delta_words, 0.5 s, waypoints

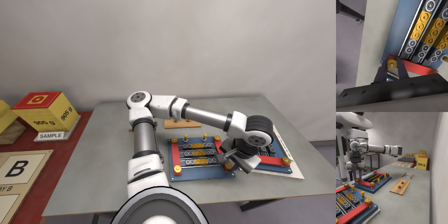R 237 497 201, 0 100 0, -59 0 81, 25. Base. Camera 553, 0 71 70, 100 0 0

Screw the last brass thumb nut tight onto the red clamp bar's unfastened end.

R right 1 up 1 away 2 tipaway 1 cw 44 open 15 B500500500
